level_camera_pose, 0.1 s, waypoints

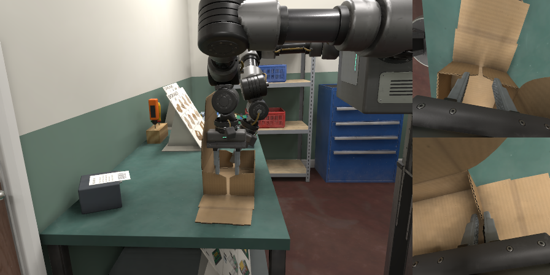R 89 354 1060, -42 91 7, 16 0 99, 12. L 50 310 826, 0 100 0, -99 0 17, 46. Base. Camera 396, -1 24 97, 100 4 0
R522588515458591507516500599012 L513578457500600500401500517046 B500500500

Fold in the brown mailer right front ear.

R522590515459591507517500599012 L513580456500600499401500517049
